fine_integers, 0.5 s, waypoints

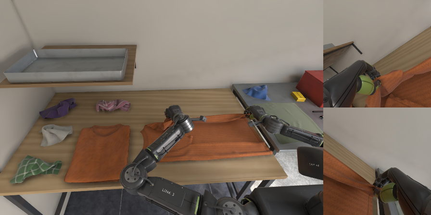R 633 -150 55, 55 0 -84, 84 0 55, 0, tips 17 44 122, 22 59 126, 4 58 126, -13 52 122, -28 54 110. L 566 316 119, 43 7 -90, -89 -15 -44, 0, tips 15 -46 122, 23 -59 126, 4 -57 125, -12 -52 122, -28 -55 109. Base. Camera -123 436 777, 76 -5 -65, -6 -100 1
63280,-15019,5504,18909,18963,5624,2,1679,4377,12207,2242,5947,12579,351,5812,12558,-1263,5237,12151,-2789,5436,10957,56648,31599,11850,-21108,17883,-4067,0,1516,-4632,12156,2289,-5880,12567,392,-5728,12451,-1238,-5242,12155,-2762,-5476,10886,0,0,0

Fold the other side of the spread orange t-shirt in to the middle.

61608,-14924,4440,17948,17968,6968,0,1855,6741,11010,2029,4152,11852,421,4887,12109,-1259,5204,12141,-2789,5336,10957,52291,31727,7750,-21353,15680,-4388,0,1833,-6754,11066,2032,-4151,11863,440,-5032,12122,-1237,-5307,12150,-2759,-5559,10888,2,-7,1
